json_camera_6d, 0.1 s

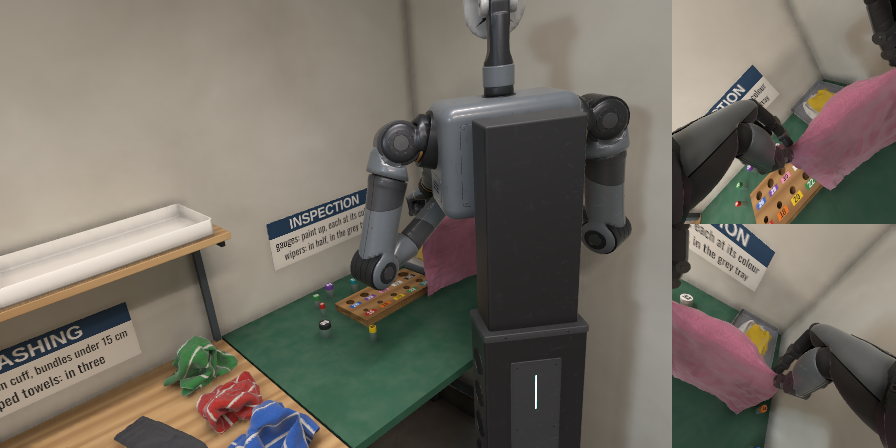R 449 -61 1540, 10 92 39, -45 -31 84, 0, tips 16 35 123, 24 49 124, 6 45 63, -14 43 56. L 270 -6 1461, 11 91 39, 39 32 -86, 0, tips 17 -39 122, 24 -54 123, 6 -45 63, -14 -43 56. Base. Camera 770, -13 -93 -34
{"right": {"position": [0.449, -0.061, 1.540], "rotation": [-0.889, 0.256, -0.381, -0.448, -0.310, 0.838], "gripper": 0.000, "thumb": [0.016, 0.035, 0.123], "index": [0.024, 0.049, 0.124], "middle": [0.006, 0.045, 0.063], "ring": [-0.014, 0.043, 0.056]}, "left": {"position": [0.270, -0.006, 1.461], "rotation": [0.913, -0.249, 0.324, 0.394, 0.322, -0.861], "gripper": 0.000, "thumb": [0.017, -0.039, 0.122], "index": [0.024, -0.054, 0.123], "middle": [0.006, -0.045, 0.063], "ring": [-0.014, -0.043, 0.056]}, "base": [0.000, 0.000, 0.000]}

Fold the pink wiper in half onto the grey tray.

{"right": {"position": [0.442, -0.087, 1.535], "rotation": [-0.931, 0.220, -0.291, -0.353, -0.350, 0.868], "gripper": 0.000, "thumb": [0.018, 0.042, 0.121], "index": [0.024, 0.043, 0.122], "middle": [0.006, 0.045, 0.064], "ring": [-0.013, 0.042, 0.057]}, "left": {"position": [0.254, -0.037, 1.475], "rotation": [0.951, -0.213, 0.224, 0.290, 0.364, -0.885], "gripper": 0.000, "thumb": [0.017, -0.041, 0.122], "index": [0.024, -0.052, 0.122], "middle": [0.006, -0.045, 0.063], "ring": [-0.013, -0.043, 0.056]}, "base": [0.000, 0.000, 0.000]}
